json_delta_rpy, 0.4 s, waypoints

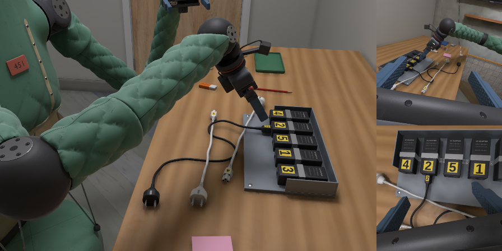R 808 -24 129, 46 25 -85, 43 -90 -3, 110. L 562 278 279, 47 -88 -7, -88 -47 -4, 110. Camera 853 -899 576, -20 83 -51, 97 24 1

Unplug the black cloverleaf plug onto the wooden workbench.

{"right": {"position": {"x": 5.3, "y": -5.5, "z": -5.0}, "rotation": {"roll": -1.8, "pitch": -0.3, "yaw": -1.2}}, "left": {"position": {"x": 0.3, "y": -0.2, "z": 0.4}, "rotation": {"roll": 0.1, "pitch": -0.1, "yaw": 0.0}}}
